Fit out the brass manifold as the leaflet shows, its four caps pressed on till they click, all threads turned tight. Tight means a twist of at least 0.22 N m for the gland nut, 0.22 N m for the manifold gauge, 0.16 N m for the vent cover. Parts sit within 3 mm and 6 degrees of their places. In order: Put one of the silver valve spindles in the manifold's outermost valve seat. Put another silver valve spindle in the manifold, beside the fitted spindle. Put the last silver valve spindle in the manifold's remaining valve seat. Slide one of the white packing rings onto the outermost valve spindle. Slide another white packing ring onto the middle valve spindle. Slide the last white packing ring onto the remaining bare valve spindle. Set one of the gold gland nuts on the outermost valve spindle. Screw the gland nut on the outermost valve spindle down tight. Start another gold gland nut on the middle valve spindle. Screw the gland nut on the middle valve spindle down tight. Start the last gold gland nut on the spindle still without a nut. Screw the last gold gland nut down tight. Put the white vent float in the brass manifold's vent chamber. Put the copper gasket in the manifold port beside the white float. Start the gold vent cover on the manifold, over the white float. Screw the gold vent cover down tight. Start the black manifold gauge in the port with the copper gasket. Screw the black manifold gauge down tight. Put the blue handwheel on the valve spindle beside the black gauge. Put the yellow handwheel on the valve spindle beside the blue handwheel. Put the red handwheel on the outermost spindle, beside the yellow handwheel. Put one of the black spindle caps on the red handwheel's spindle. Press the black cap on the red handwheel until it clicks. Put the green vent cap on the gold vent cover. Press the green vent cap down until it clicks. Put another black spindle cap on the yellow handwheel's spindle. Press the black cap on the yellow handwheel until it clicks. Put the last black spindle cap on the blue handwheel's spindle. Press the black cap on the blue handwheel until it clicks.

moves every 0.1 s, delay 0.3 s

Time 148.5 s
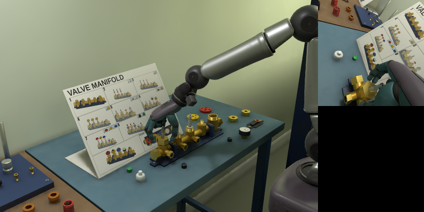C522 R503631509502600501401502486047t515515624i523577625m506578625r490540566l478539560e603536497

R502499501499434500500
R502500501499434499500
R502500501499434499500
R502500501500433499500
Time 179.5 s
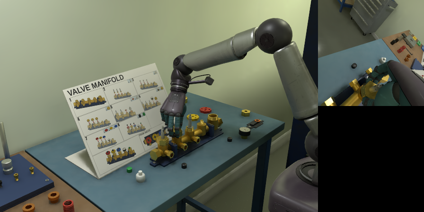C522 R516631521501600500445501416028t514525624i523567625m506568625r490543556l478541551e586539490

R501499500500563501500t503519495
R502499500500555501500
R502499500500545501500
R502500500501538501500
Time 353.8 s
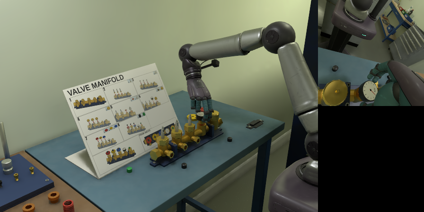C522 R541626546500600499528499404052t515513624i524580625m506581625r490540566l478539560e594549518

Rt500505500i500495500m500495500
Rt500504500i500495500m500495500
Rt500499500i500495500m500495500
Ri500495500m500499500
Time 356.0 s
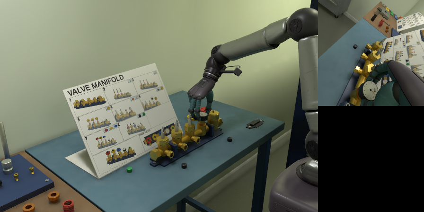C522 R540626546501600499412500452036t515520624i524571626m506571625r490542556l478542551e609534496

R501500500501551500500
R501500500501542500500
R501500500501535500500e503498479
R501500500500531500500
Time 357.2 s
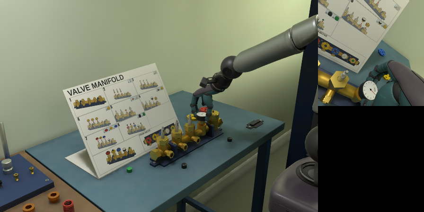C522 R540626546500600499447500585036t515520624i524571625m506572626r489543556l478542551e614530473

R502500500501557499500
R502500500500562499500
R502500500500564500500
R502500500500565500500
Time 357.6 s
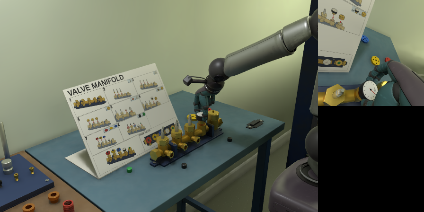C522 R540626546500600500496500600036t515520624i524571625m506572625r489543556l478542551e603532470

R502500499500564500500
R502500499499564500500
R502500499499564500500
R502500499499562500500
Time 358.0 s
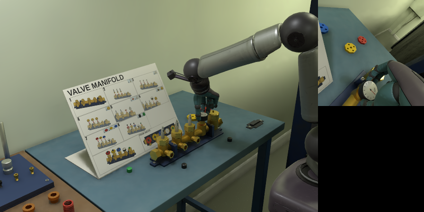C522 R541626546500600501567500575036t515520624i524571625m507572625r489543556l478542551e582539469

R502500499499555500500
R502500499499544500500
R502500499499527500500
hold
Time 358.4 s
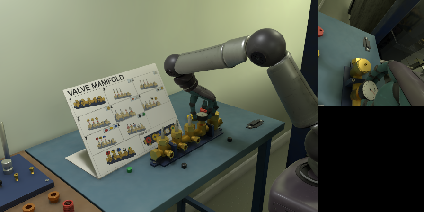C522 R541626546500600501599500517036t516520624i524571625m507571625r489543556l478542551e569547474

hold
hold
R501499500500500500500
hold
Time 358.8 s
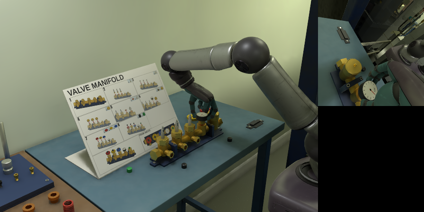C522 R541626546501600501597500477036t516520624i524571625m507571625r489543556l478542551e563553480

hold
hold
hold
R501499500500500500500
hold
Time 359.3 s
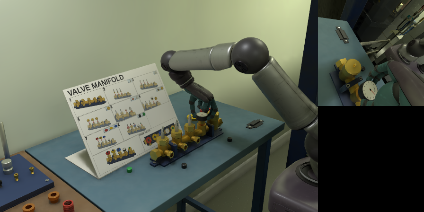C522 R541626546501600501597499476036t516520624i524571625m507571626r489543556l478542551e562553480

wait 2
R502500500500497501500t500515497i499493499m499493498
R502500500499494501500t500503500i500498500m500498500
R502500499499486501500t500498500i500501500m500501500
R502500500500477500500t500497500i500503500m501504500
R501500500500461500500t499494500i500507500m500508500r500499501l500500501
R501499500500447500500t499494500i500507500m500508500r500498504l501498503
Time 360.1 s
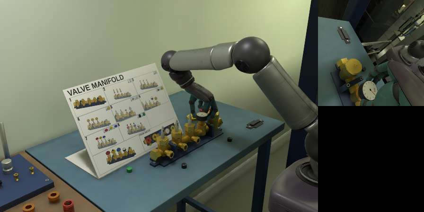C522 R541626546500600500598500482039t516518625i524572626m506572626r489543556l478542551e563552479

R501499500500438500500t499497500m500504500r500499503l501497504
R501498500501434500500t499500500i499502500r500499506l500499504
R501499500501433500500l500500503
R501499500501433500500l500500503
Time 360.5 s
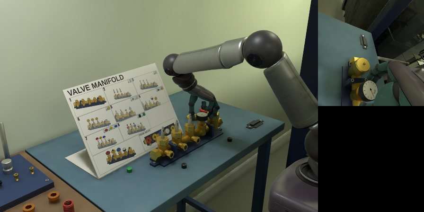C522 R541627546500600500596500528052t516512625i524579626m506580626r490542558l478541553e569547474

R501500500500433500500r500500502
R500499500500434500500r500500502l501500502
R500499499500439501500
R501499499501445501500r500500501l501500501
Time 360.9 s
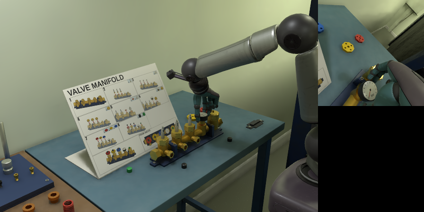C522 R541626546500600500547500588052t515513625i523580626m507580626r490541563l478540557e588536469

R501499499501451501500r500499501
R502499500501459501500
R501499501500466501500
R501499501500470501500e512499507
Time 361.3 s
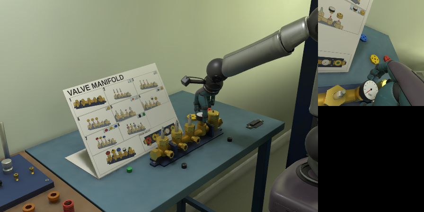C522 R540627546501600499470501595052t515513625i523580626m507580626r490541565l479540559e610530471

R501499501500471501500
R502498501500470501500
R502499501500469501500e503500511
R501499500501469501500
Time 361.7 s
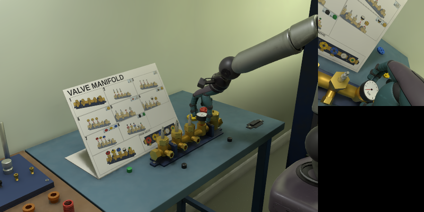C522 R540627546501600499436501576052t515513625i523580626m507580626r490540566l479540559e615530473

R501499500501469501500
R500499499500465500500e499502521
R500499500500456500500
R501499500500447500500
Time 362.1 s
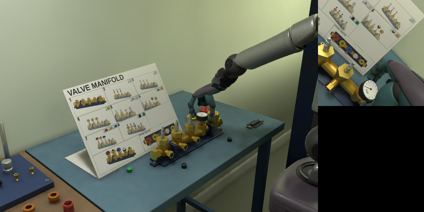C522 R541627546500600500412500548052t515513625i523580626m507580626r490540566l479540559e615530477

R501499500500440501500
R501499499499436501500
R501500500499434500500
R502500500499433500500
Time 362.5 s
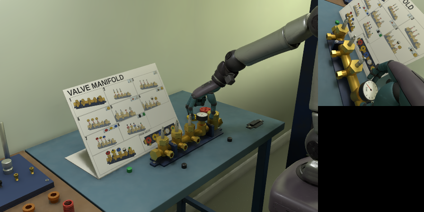C522 R540626546501600501400501492052t515513625i523580626m507580626r490540566l479540559e613532489

R502501500499433500500
R503501499500433499500
R503501499500433499500
R502500500500436499500
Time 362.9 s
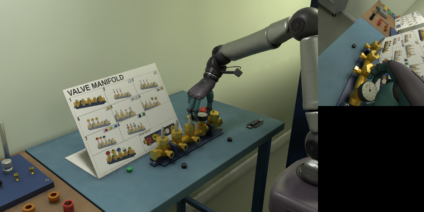C522 R540626546499600500436500423052t515513625i523580626m507580626r490540566l479540559e606539507

R502500500500445498500
R501500500501458498500
R501500499501475498500
hold
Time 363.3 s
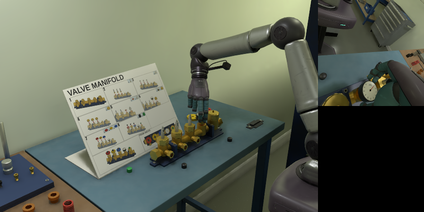C522 R541626546498600500507500400052t515513625i523580626m507580626r490540566l479540559e598547518

R501500500
hold
hold
Rt500505500i500495500m500494500
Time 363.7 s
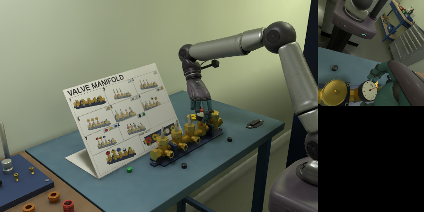C522 R540626546500600500528500404052t515513625i523580626m507580626r490540566l479540559e595549519

hold
Rt500505500i500495500m500494500
Rt500505500i500495500m500494500
Rt500500499i500495500m500494500
Ri500494500m500499500
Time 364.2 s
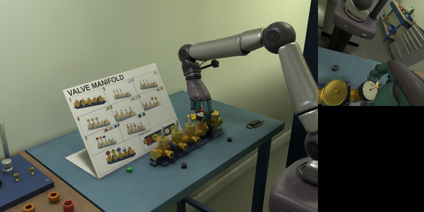C522 R541626546500600500528500404043t515517625i523575626m507575626r490540566l479540559e594549519

Rt501509499i500497499m500495498
Rt502522496i499492498m499490496r500500498l500500498
Rt503533491i498486496m499485494r500500497
Rt503534490i498484496m499484494r500500497l501500497
R501499499500501500500i498483496m500483494r500500497
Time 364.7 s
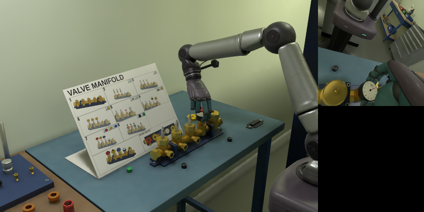C522 R541626546500600500528500404038t515518624i524571626m507571626r490540566l479540559e594549519

R501499499500505500500r500500497l501501498
R501499499500512500500t503533489r500500497l500500498
R501500499500522501500r500501497l500500498
R501500499500531501500
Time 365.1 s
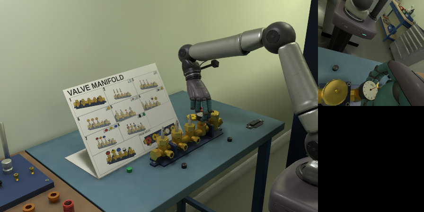C522 R541627546500600500528500404036t515520624i523571625m506571625r490540562l479540556e594549519

R501500499500543501500r500501497l500501498
R501500500500552500500
R501499500500558500500
R501499500500560500500i498484495r500501499l500501499e521476464
